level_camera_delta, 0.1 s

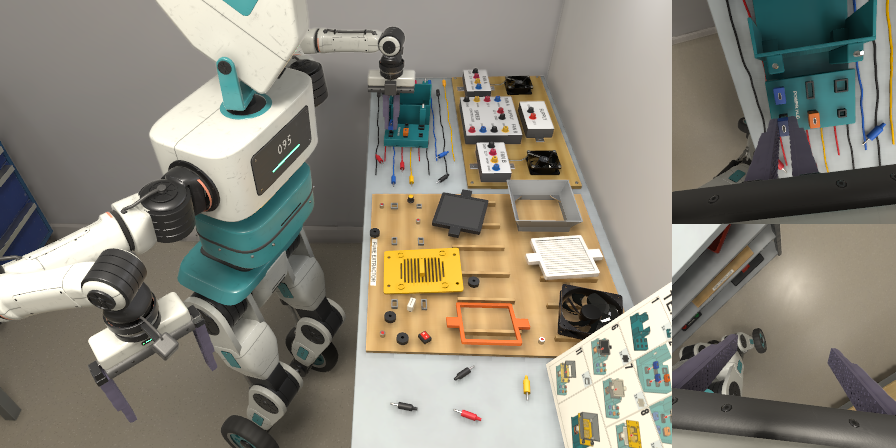R -307 764 446, 0 100 0, -79 0 -61, 128. L 108 925 1383, 0 100 0, 99 0 -15, 14. Base. Camera 993, -4 69 72, 100 6 0

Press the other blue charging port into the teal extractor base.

R500500500 L500507498500501500486 B500500500
